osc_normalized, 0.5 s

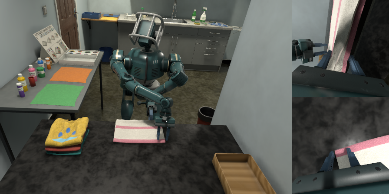R 611 100 769, 39 -4 -92, 1 -100 5, 40. L 428 42 741, 94 1 -34, -34 0 -94, 55. Base. Camera 1429 -74 1540, -85 6 -52, 2 100 8

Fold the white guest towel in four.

[-0.001, 0.000, -0.030, 0.000, 0.000, 0.000, 0.27, -0.002, -0.002, -0.006, -0.001, -0.006, 0.001, 0.43, 0.000, 0.000, 0.000]
